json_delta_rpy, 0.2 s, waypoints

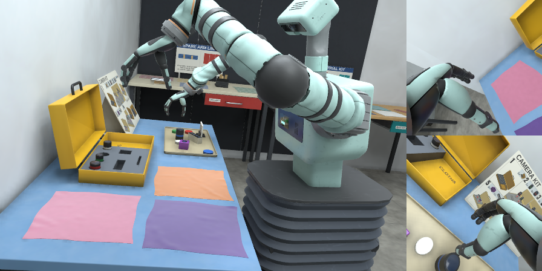R 395 -577 137, 1 0 -100, 100 -8 1, 55, tips 13 5 105, 18 73 105, 3 73 105. L 548 153 372, 0 0 -100, -100 0 0, 81, tips 13 10 103, 18 -89 104, 3 -90 105. Base. Camera 567 955 488, -19 -94 -28, -98 17 11

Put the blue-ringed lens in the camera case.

{"right": {"position": {"x": -26.5, "y": -23.0, "z": -10.6}, "rotation": {"roll": 0.0, "pitch": 0.6, "yaw": -0.8}, "thumb": {"thumb_x": 0.0, "thumb_y": -0.2, "thumb_z": 0.0}, "index": {"index_x": 0.0, "index_y": 0.2, "index_z": 0.0}, "middle": {"middle_x": 0.0, "middle_y": 0.2, "middle_z": 0.0}}, "left": {"position": {"x": -0.4, "y": -0.6, "z": 0.3}, "rotation": {"roll": 0.0, "pitch": -0.1, "yaw": 0.0}}}
